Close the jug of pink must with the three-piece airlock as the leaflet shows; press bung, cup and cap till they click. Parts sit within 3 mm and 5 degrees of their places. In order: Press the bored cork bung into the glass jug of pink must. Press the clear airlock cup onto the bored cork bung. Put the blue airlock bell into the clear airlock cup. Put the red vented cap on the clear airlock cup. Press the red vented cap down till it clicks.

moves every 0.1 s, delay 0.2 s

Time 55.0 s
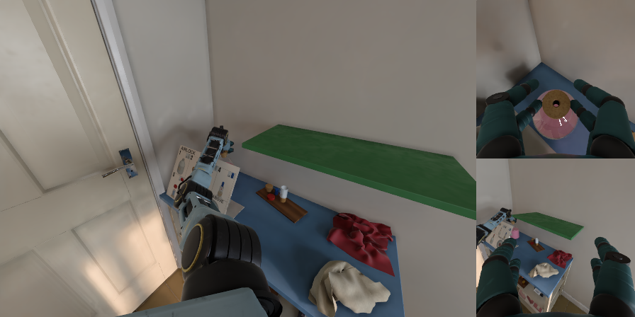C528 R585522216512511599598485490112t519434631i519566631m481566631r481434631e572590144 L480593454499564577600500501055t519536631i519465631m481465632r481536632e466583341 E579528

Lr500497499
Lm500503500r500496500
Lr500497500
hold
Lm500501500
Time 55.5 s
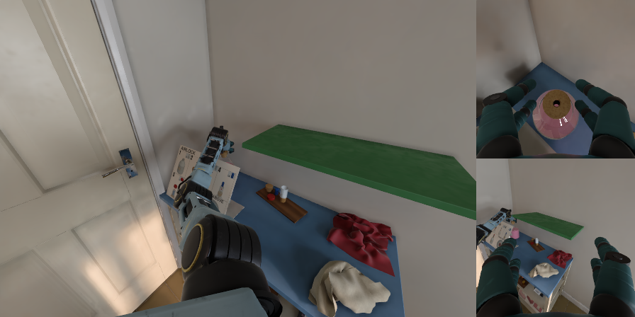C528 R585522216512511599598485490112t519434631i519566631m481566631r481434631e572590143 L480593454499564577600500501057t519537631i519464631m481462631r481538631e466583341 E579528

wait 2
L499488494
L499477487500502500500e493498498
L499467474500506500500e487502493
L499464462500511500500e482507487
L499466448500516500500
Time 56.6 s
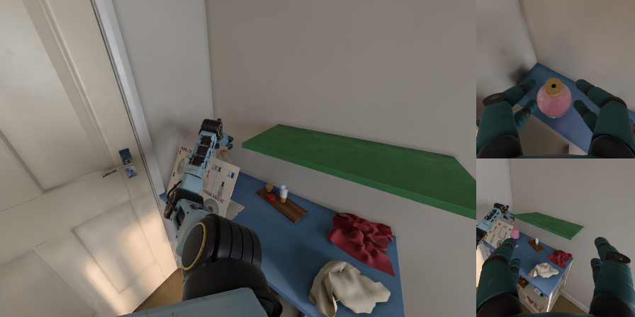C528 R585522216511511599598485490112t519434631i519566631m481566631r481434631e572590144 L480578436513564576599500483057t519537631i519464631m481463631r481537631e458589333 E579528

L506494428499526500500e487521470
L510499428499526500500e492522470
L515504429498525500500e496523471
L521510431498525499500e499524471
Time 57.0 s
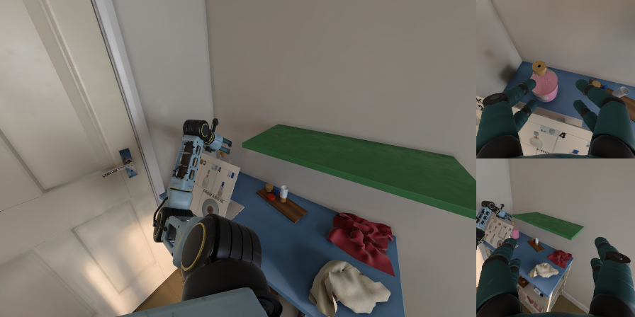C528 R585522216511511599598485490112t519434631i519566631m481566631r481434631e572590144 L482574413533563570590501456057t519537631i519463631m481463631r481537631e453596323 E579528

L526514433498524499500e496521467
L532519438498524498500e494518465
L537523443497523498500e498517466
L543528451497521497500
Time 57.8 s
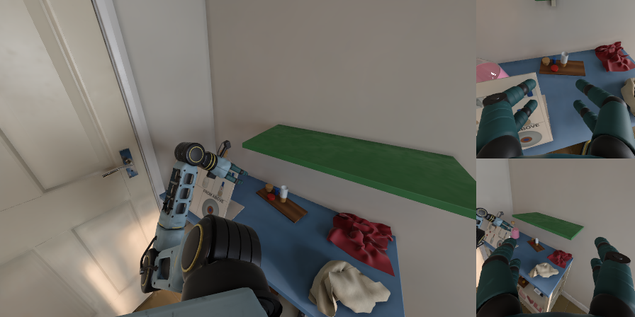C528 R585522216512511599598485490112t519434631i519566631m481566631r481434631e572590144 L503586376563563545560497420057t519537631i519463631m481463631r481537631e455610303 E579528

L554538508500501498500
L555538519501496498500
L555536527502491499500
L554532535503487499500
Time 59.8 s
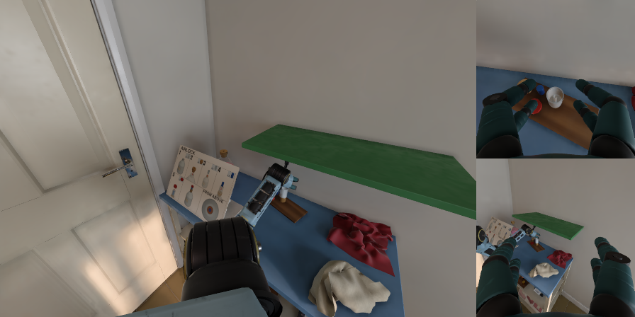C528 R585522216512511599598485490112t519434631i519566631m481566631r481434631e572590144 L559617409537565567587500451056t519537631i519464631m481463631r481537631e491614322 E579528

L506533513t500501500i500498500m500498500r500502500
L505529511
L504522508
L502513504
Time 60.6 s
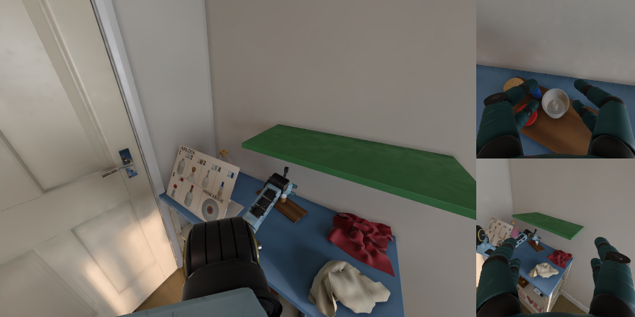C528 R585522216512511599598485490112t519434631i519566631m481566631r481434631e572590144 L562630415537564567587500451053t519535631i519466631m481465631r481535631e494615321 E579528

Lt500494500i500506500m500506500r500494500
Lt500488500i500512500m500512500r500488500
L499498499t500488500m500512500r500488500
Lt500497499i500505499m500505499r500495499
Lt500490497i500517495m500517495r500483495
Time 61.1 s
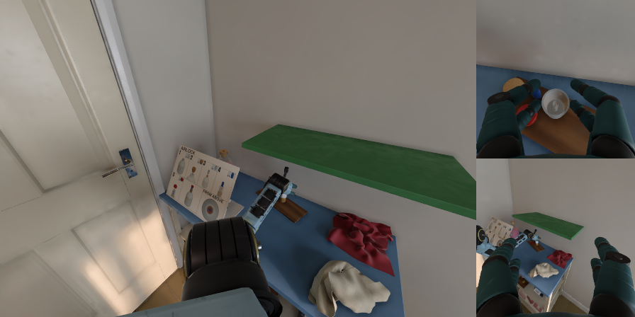C528 R585522216512511599598485490112t519434631i519566631m481566631r481434631e572590144 L562630415537564567587500451034t519525631i519474631m481474631r481526631e494615321 E579528

Lt500482493i500529488m500531487r500469487
Lt500476490i500535482m500539480r500461480
Lt500485493i500523487m500537481r500463481
Lt500512506i500481509m500503501r500497501
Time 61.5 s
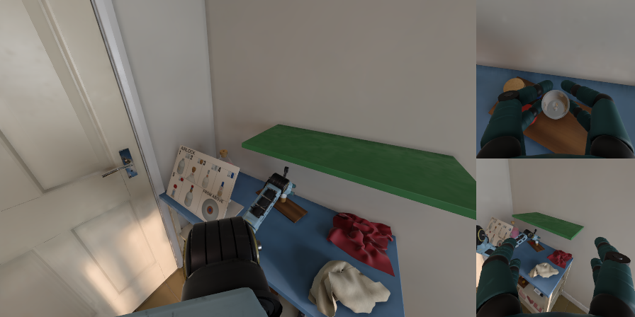C528 R585522216512511599598485490112t519434631i519566631m481566631r481434631e572590144 L562630415537564567587500451000t519509625i519498623m481477630r481524631e494615321 E579528

Lt500513506i500480509
Lm500504501r500496501
Lm500506500r500494500
Li500497501m500507499r500493499
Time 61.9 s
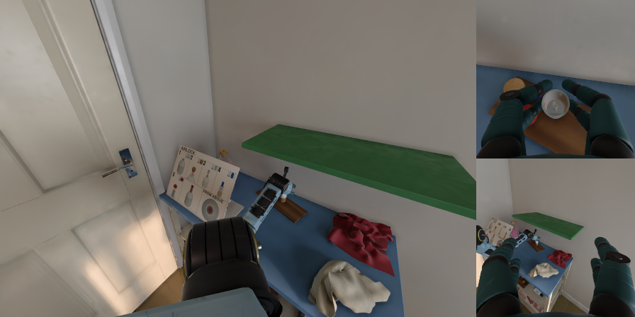C528 R585522216512511599598485490112t519434631i519566631m481566631r481434631e572590144 L562630415537564567587500451022t519520631i519482630m481475632r481525632e494615321 E579528

Li500499500r500492498
L500500499m500508498
Lm500509498r500491498
L499498499m500510497r500491497
L499491499r500490497e498497505
L499483499m500511497
L499474499m500511497r500489497
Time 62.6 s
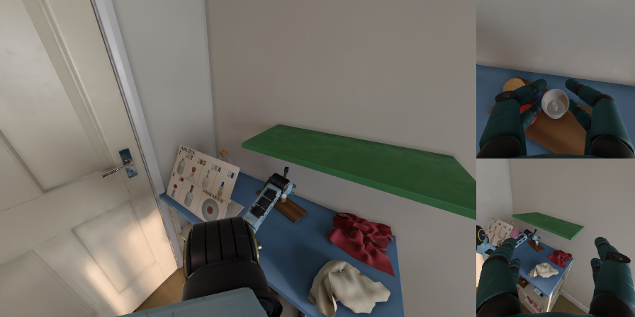C528 R585522216512511599598485490112t519434631i519566631m481566631r481434631e572590144 L562630415537564567587500451026t519522631i519479631m481475632r481525632e494615321 E579528

L498469498m500512496r500488496
L495470493500502500500
L489474485500504500500m500513496r500487496
L479480473500508500500m500514496r500486496
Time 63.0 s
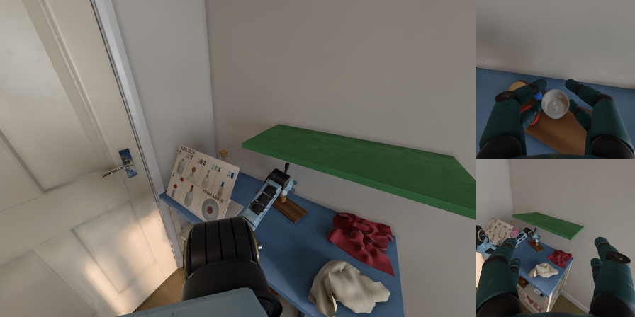C528 R585522216512511599598485490112t519434631i519566631m481566631r481434631e572590144 L562622414538564567587500451026t519522631i519479631m481476632r481524632e494614324 E579528

L470484463500511500500
L461486454500514500500m500515495r500485495e457510473
L455487449499516500500t500499500e453508469
L451486448498517500500m500516495r500484495e453504468
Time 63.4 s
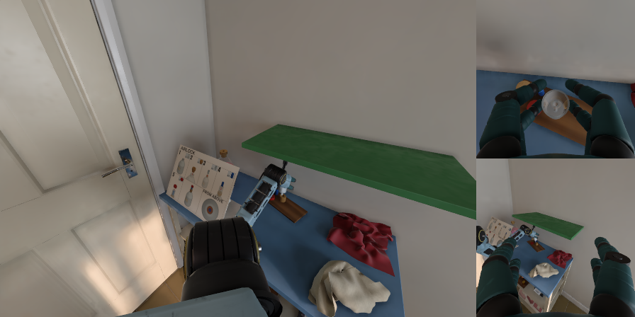C528 R585522216511511599598485490112t519434631i519566631m481566631r481434631e572590144 L555616406543564564583500444026t519522631i519479631m481476632r481524632e485616318 E579528

L449483450496517500500e457501469
L447480453496517500500m500517495r500483495e461497471
L445476457495516500500r500482495
L444472461496514500500m500518495
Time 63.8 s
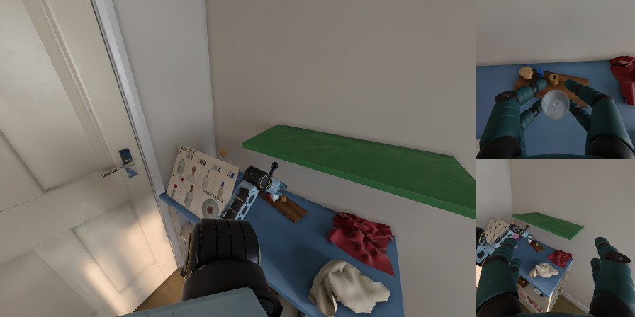C528 R585522216511510599598485490112t519434631i519566631m481566631r481434631e572590144 L540611389554564554571498430025t519521631i519479631m481476631r481524631e470617308 E579528

L443468466496511500500m500518494r500481494
L443465474m500519494
L443462482r500480494
L444459494500499501500m500520494e479484509
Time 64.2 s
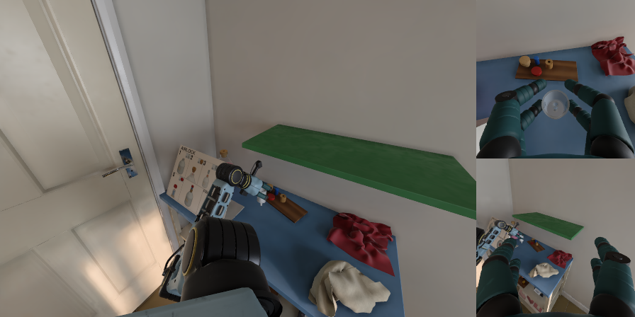C528 R585522216511510599598485490112t519434631i519566631m481566631r481434631e572590144 L523602377562566543560495420025t519521631i519479631m481476631r481524631e462615302 E579528

L445457505501495501500r500479494e470475513
L448455517503491501500m500521493e470471518
L451454526504487501500r500478493
L455454534504484501500m500522493
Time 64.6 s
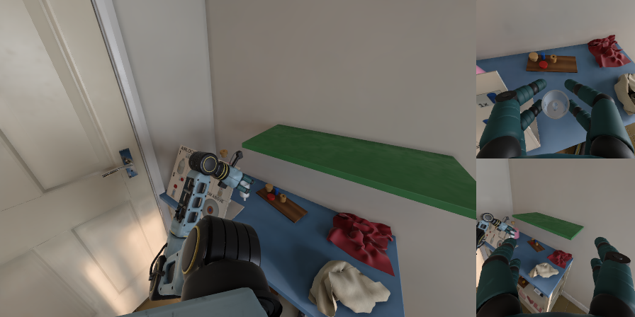C528 R585522216511510599598485490112t519434631i519566631m481566631r481434631e572590144 L505589375561567543561495421025t519521631i519479631m481476632r481524632e454609305 E579528

L458456540504482501500
L462457545504480501500m500523492r500477492
L466460549504479501500
L471464554503478500500m500524492r500476492
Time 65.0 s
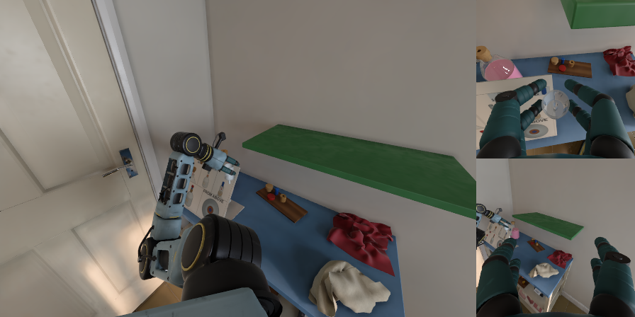C528 R585522216511510599598485490112t519434631i519566631m481566631r481434631e572590144 L490574386552565555574499432025t519521631i519479631m481476632r481524632e449599314 E579528

L476470559503477500500r500476491
L482479564503476500500m500525491r500475491
L487489568503476500500
L493498570503477499500m500526491r500475490
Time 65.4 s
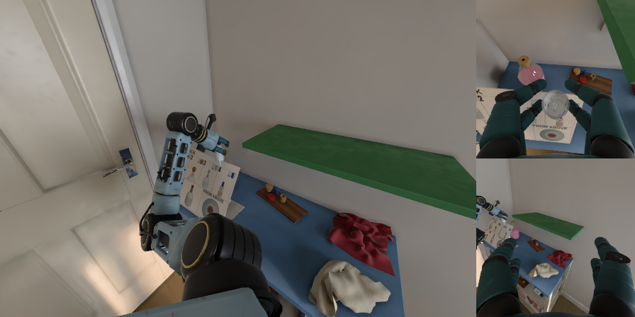C528 R585522216512510599598485490112t519434631i519566631m481566631r481434631e572590144 L481563404537564567587500451025t519521631i519479631m481476632r481524632e449589325 E579528

L497505571502478499500r500474490
L501510571502478500500m500527490
L503514570501479500500
L504518565500480500500r500473489
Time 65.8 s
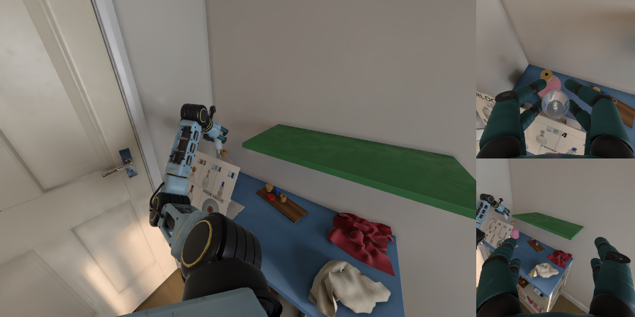C528 R585522216512510599598485490112t519434631i519566631m481566631r481434631e572590144 L478563427521563574596500474025t519521631i519479631m481476632r481524632e455581335 E579528

L504520558500482500500m500528489
L503520545500486501500r500472489
L502519532500490501500m500529489r500472488
L500513518501494501500m500529488r500471488
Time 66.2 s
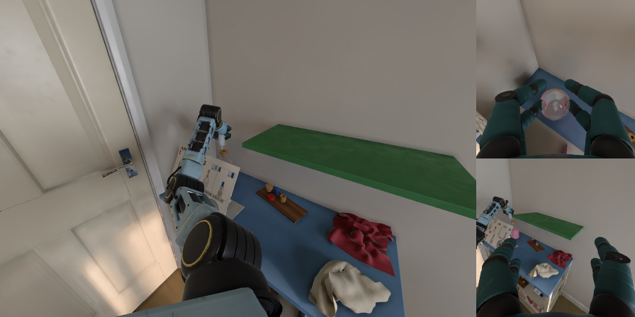C528 R585522216512511599598485490112t519434631i519566631m481566631r481434631e572590143 L480569448505565576600499494025t519521631i519479631m481476632r481524632e464573344 E579528

hold
Lm500530488r500471487
Lr500470487
Lm500530487
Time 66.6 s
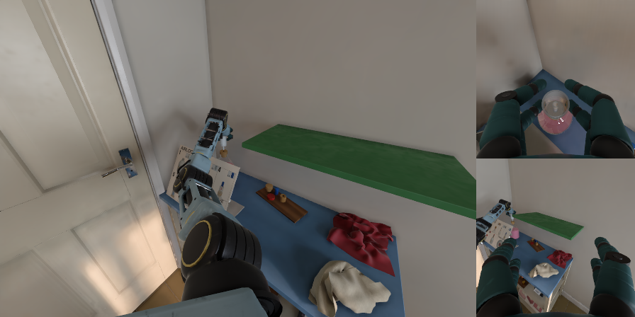C528 R585522216512511599598485490112t519434631i519566631m481566631r481434631e572590143 L480573455499565576600500501025t519521631i519479631m481477632r481524632e466571345 E579528

Lm500531487
L500500499r500469486
L500502499m500532486
L500505499
L500509499r500468485
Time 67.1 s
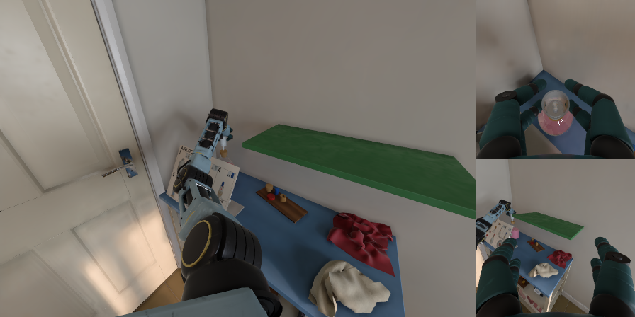C528 R585522216512511599598485490112t519434631i519566631m481566631r481434631e572590143 L480574455499564577600500501025t519521631i519479631m481477632r481523632e466571345 E579528

L500509499m500533485
L500506499
Lr500467485
Lm500534484r500467484
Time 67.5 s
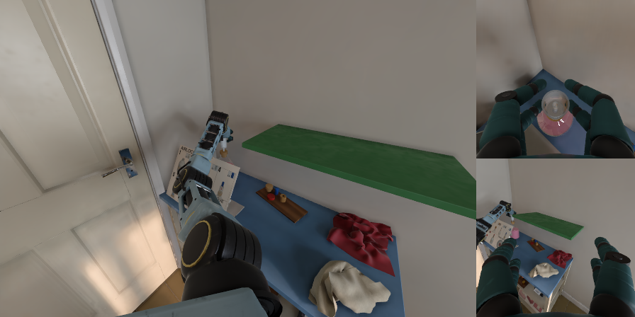C528 R585522216512511599598485490112t519434631i519566631m481566631r481434631e572590143 L480577455499564577600500501025t519521631i519479631m481477632r481523632e466572345 E579528

hold
Lr500466484
L499500498m500535484
L499504499m500535483r500466483
L499509499
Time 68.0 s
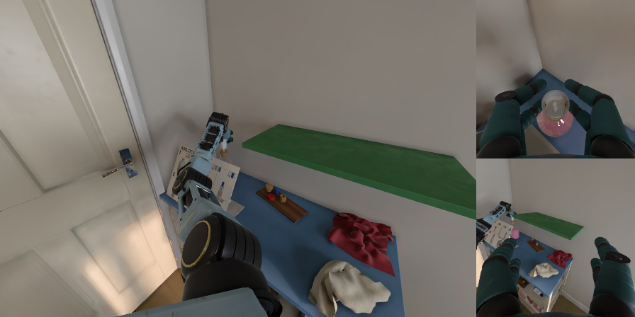C528 R585522216512511599598485490112t519434631i519566631m481566631r481434631e572590143 L480577455499564577600500501025t519521631i519479631m481477632r481523632e466572345 E579528

L499513499m500536483r500465483
L499514499m500536482
L498515500r500465482
L497516502m500537482
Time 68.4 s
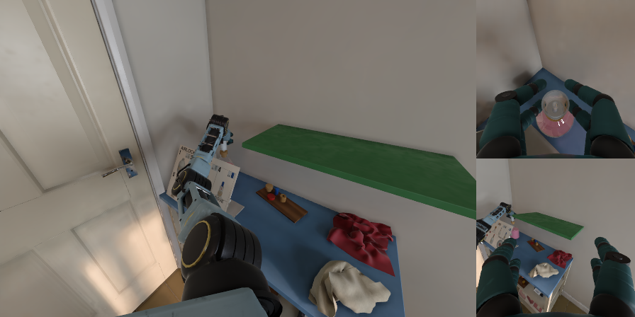C528 R585522216512511599598485490112t519434631i519566631m481566631r481434631e572590143 L480581455499564577600501501025t519521631i519479631m481477632r481523631e465574344 E579528

L497513502m500537481r500464482
L497511502r500464482
L497508502m500538481
L498505501r500464481
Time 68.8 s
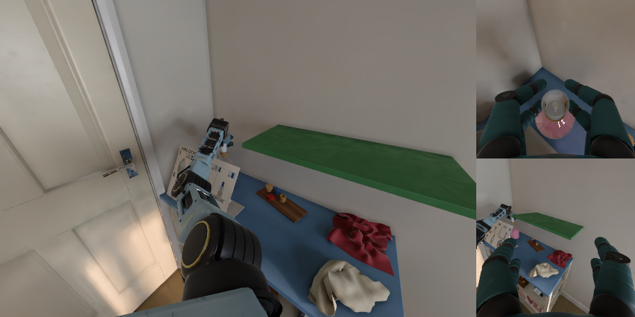C528 R585522216512510599598485490112t519434631i519566631m481566631r481434631e572590145 L480583457499564577600500501025t519521631i519479631m481476632r481523631e465575345 E579528

L498504501m500538480r500463481
Lm500539480
hold
hold
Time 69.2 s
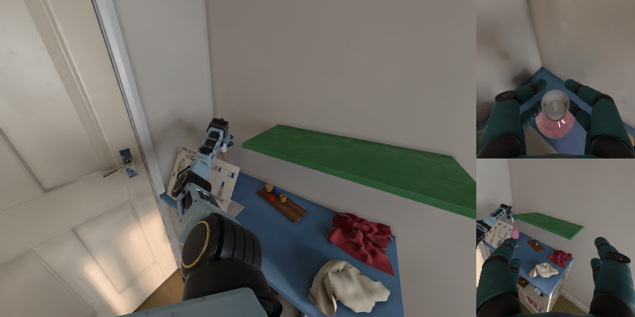C528 R585522216512510599598485490112t519434631i519566631m481566631r481434631e572590144 L480583456499564577600500501025t519521631i519479631m481477632r481523631e465575345 E579528

Lt500517500i500488501m500497500r500504500
Lm500487501r500513501
Lt500513500i500489500m500486501r500514501
Li500491499m500486500r500514500
Lm500492499r500508499
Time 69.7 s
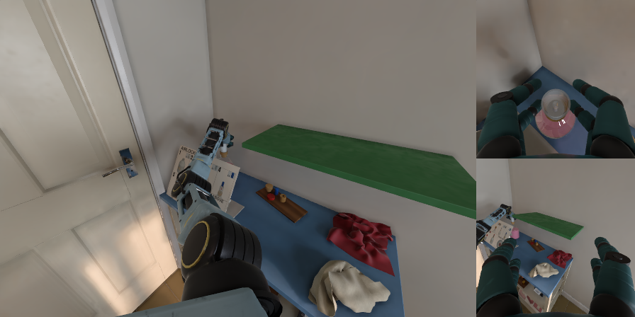C528 R585522216512511599598485490112t519434631i519566631m481566631r481434631e572590143 L480584456499565576600500501051t519536631i519469632m481468632r481532632e465575344 E579528

Lm500498499r500502499
Lm500501499
Lr500498500
hold
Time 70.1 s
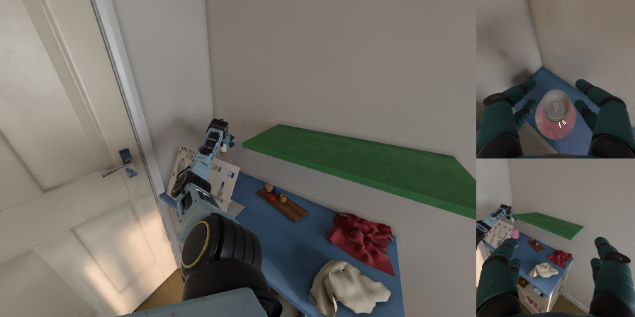C528 R585522216512511599598485490112t519434631i519566631m481566631r481434631e572590144 L480584456499564577600500501058t519537631i519463631m481462631r481538631e465575344 E579528

Lr500499500
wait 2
L500492488e492501496
L500485477
L499478460500504499500
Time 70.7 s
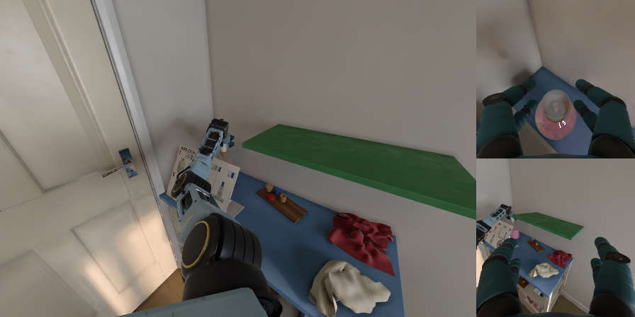C528 R585522216512511599598485490112t519434631i519566631m481566631r481434631e572590143 L480584456499564577600500501058t519537631i519463631m481463631r481537631e465575343 E579528

L498475447500509499500
L497477437500515499500e473525471
L497482433499520500500e473525467
L498489432499523500500e476525465
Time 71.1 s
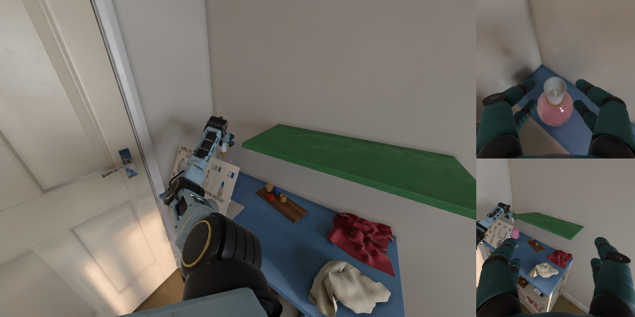C528 R585522216511511599598485490112t519434631i519566631m481566631r481434631e572590143 L480577443503564577600500496058t519537631i519463631m481463631r481537631e457582336 E579528

L500493433499525499500e480525465
L503498433500525499500
L506501434500526499500
L510504435499526499500
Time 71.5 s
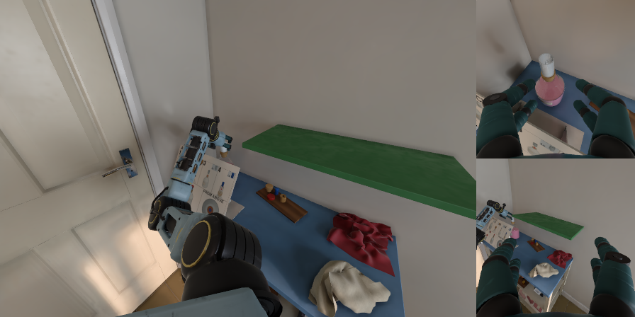C528 R585522216511511599598485490112t519434631i519566631m481566631r481434631e572590144 L481574422522563574596499472058t519537631i519463631m481463631r481537631e450590325 E579528

L515507436499526499500
L522511437499526499500
L528514438498525499500e501521471
L535518441498524499500
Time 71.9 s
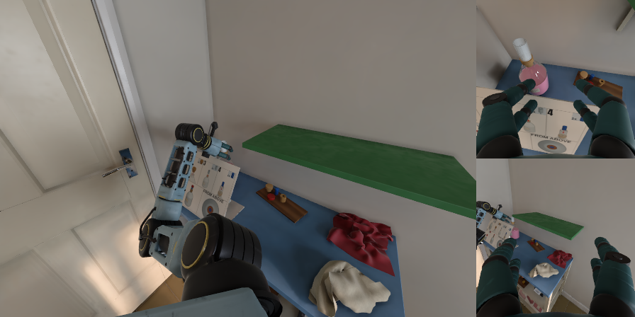C528 R585522216512511599598485490112t519434631i519566631m481566631r481434631e572590144 L485575401542563565585499447058t519537631i519463631m481463631r481537631e449598315 E579528

L540521444497523498500
L543526452497520497500
L545530460496517497500
L545533472496512497500
